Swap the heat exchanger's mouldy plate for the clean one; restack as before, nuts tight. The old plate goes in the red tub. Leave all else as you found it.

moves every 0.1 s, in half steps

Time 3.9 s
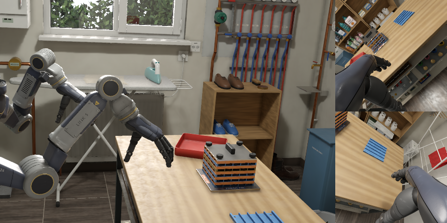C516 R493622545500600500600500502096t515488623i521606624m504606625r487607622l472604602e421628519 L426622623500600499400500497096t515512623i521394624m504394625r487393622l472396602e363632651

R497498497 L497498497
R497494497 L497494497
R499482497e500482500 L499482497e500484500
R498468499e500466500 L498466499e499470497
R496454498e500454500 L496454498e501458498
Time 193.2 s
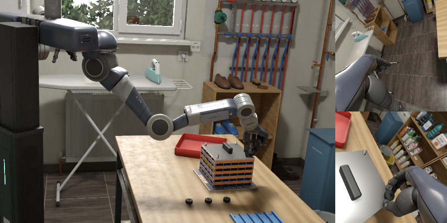C516 R588651648500600500566500575020t515528624i524563625m506564625r490540565l479539559e500621616 L382596775500600499434500425096t515512623i521394624m504394625r487393622l472396602e318606749

R498498498500496500500t500507498i500496499m500494498r500500497l501500497
R498498498500472500500r500500497
R498498498500448500500l501500497
R498498500500438500500r500500497
R496498500500440500500
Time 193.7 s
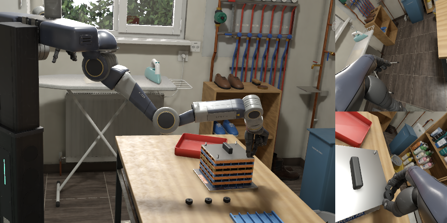C516 R588651648500600500539501592018t517529624i524563625m506562625r490540560l480539555e506613616 L382596775500600499434500425096t515512623i521394624m504394625r487393622l472396602e318606749

R496496500502462500500t497508498i499496499r500501497l500501498
R494496500500486500500t496509498i499495499
R494494500t495510497l500501498
R494494500i499494498r499501498l500501499
Rt494510497m500496498
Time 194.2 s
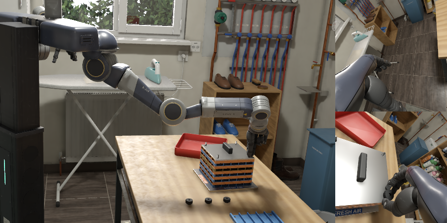C516 R588651648500600500523500597018t518529624i524563625m506562625r490541557l479540552e510607618 L382596774500600499434500425096t515512623i521394624m504394625r487393622l472396602e318606749

R494494500m500495498l500501499
R494490500
R496486500t497509498i499495499r500502499l500501499
R498482498
R500480498
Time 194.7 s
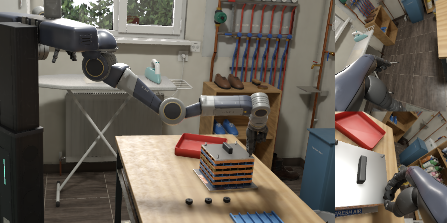C516 R587648648500600500523500597018t512529624i524561625m506563625r490543556l478542551e510607618 L382596775500600499434500425096t515512623i521394624m504394625r487393622l472396602e318606749

R500482500t502510497i499497499
R498486500
hold
hold
hold
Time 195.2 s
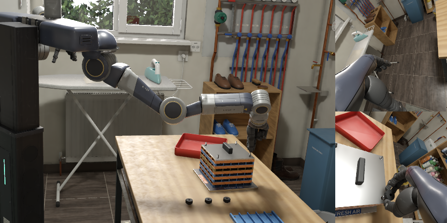C516 R588646648500600500523501597018t513529624i524562625m506563625r490543556l478542551e510606617 L382596775500600499434500425096t515512623i521394624m504394625r487393622l472396602e318606749

R494490494502504500500
R486484484500510500500
R467482463500526500500
R449484443500544500500
R436488424500558500500
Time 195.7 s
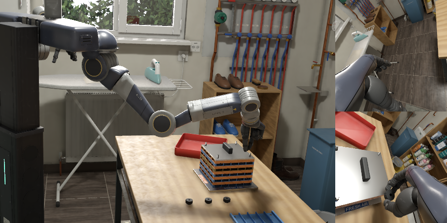C516 R580642638500600500547500588018t513529624i524562625m506563625r490543556l478542551e502616611 L382596775500600499433500425096t515512623i521394624m504394625r487393622l472396602e318606749

R426494414500566500500e409578468
R422506410500570500500
R424522410500570500500t502509498m500493497
R428546414500566500500
R434570420500562502500
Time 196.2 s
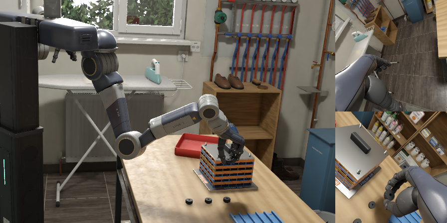C516 R562647616501600500588499548018t514529624i524562625m506562625r490543556l478542551e476636609 L382596775500600499434500425096t515512623i521394624m504394625r487393622l472396602e318606749

R438586424500558502500
R440592426498554500500
R444592431498552500500
R448588437500548502500
R459574451498536502500
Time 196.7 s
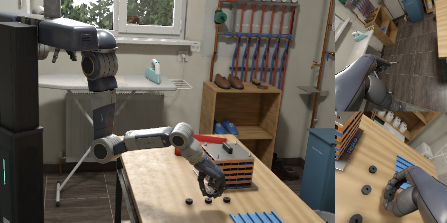C516 R546673596500600501600500496018t515529624i523562625m506562625r490543556l478542551e454646622 L382596775500600499434500425096t515512623i521394624m504394625r487393622l472396602e318606749

R473558467498524500500
R486542482498512500500
R496530494500504500500
R500520498
R500512500t500509498
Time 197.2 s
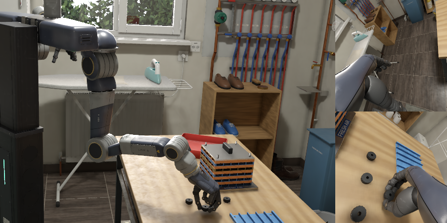C516 R543682593500600500599500487018t515529624i524562625m506562625r490543556l478542551e450647626 L382596775500600499434500425096t515512623i521394624m504394625r487393622l472396602e318606749

R498506500t500505499i500498499m500497499
Rt500499500i500501500m500501500
Rt500498500i500502500m500502500
R500500498t500497500i500503500m500503500
Rt500497500i500504500m500504500
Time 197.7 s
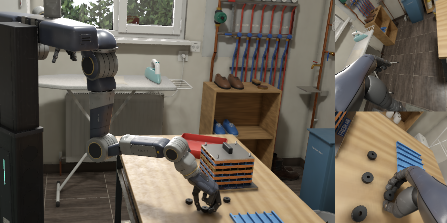C516 R543683593500600500599500488024t514526624i524564625m506565625r490543556l478542551e449647626 L382596775500600499434500425096t515512623i521394624m504394625r487393622l472396602e318606749

Rt500497500
Rt500499500i500504500m500504500r500498504l500498504
Rl500499503
Ri500502500r500498507l501498506
Rm500501500r500500504l500499503
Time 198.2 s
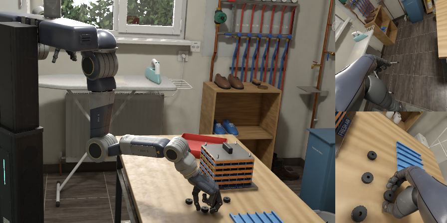C516 R543683593500600500599500488030t514524624i524569625m506569625r490541561l478540555e449647626 L382596775500600499434500425096t515512623i521394624m504394625r487393622l472396602e318606749

Rr500500502l500500503
Rr500500502l500500502
Rr500500502
hold
Rr500500502l501500501
R500500498
hold
Rr500499501l500499501
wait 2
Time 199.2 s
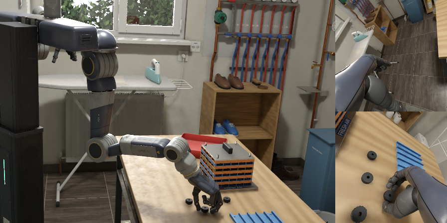C516 R543683593500600500599500488030t514524624i524569625m506570625r490540566l479539560e450647626 L382596775500600499434500425096t515512623i521394624m504394625r487393622l472396602e318606749

R500488500t501500500i500501500
R500472502i500500501
R504450512500498500500
R509428524500496500500
R515412542500492500500
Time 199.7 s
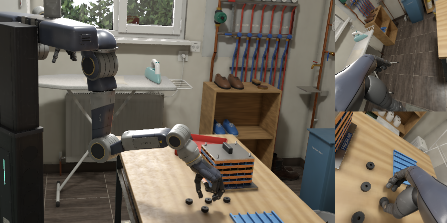C516 R545670597500600500599500490030t515524624i524569626m506570625r490540566l478539560e452647625 L382596775500600499434500425096t515512623i521394624m504394625r487393622l472396602e318606749

R521404559500490500500
R524402567500488500500
R526404571500486500500
R530418579502486500500
R534436587502484498500
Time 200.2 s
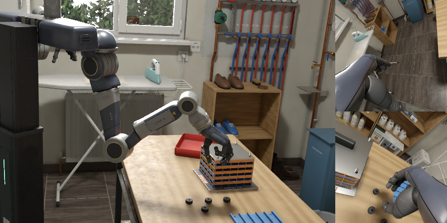C516 R552646617501600500600499502030t515524624i524569626m506570625r490540566l478539560e465643619 L382596775500600499434500425096t515512623i521394624m504394625r487393622l472396602e318606749

R536460599500482498500
R539478609500482500500
R543490613502480500500
R543494613502480498500
R537498603502482498500
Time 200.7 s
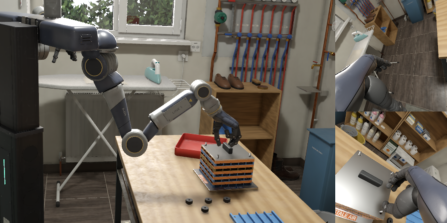C516 R563642647501600500598499520030t515524624i524569626m506570625r490540566l478539560e478638621 L382596775500600499434500425096t515512623i521394624m504394625r487393622l472396602e318606749

R532500589500484498500e538482511
R520502561500490498500
R511502532502494498500
R504502512
hold
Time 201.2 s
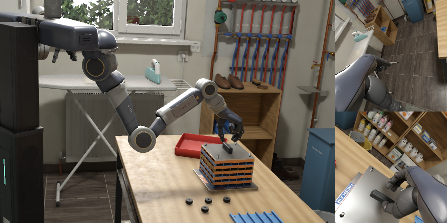C516 R567642660502600501596498527030t515524624i524569626m506570625r490540566l478539560e484636624 L382596775500600499434500425096t515512623i521394624m504394625r487393622l472396602e318606749

hold
hold
R498510496
R498522496
R498532498
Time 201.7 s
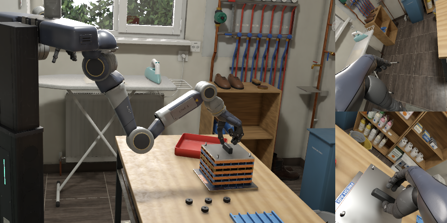C516 R567646659502600501596498527030t515524624i524569626m506570625r490540566l478539560e483637624 L382596775500600499434500425096t515512623i521394624m504394625r487393622l472396602e318606749

R498534498
R498528498
R500516498
hold
hold
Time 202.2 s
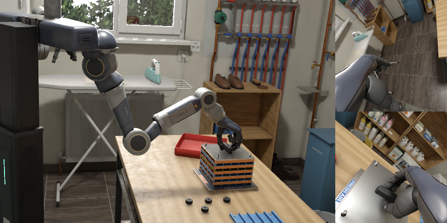C516 R567651659502600501596498527030t515524624i524569626m506570625r490540566l478539560e480638624 L382596775500600499434500425096t515512623i521394624m504394625r487393622l472396602e318606749

Rt500503500i500494499m500496500
Rt500504500i500493499m500495500
Rm500495500
Rt500503500i500495500m500495500
Rt500503500i500496500m500495500
